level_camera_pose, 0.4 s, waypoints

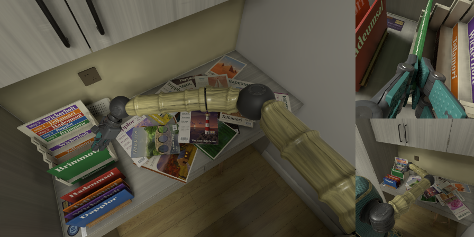R -399 731 362, -61 71 -35, -50 0 86, 4. Base. Camera 909, -6 83 56, 100 7 0
R400683341439571465450500586004 B500500500

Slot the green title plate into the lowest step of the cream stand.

R400685340438571466451498587000
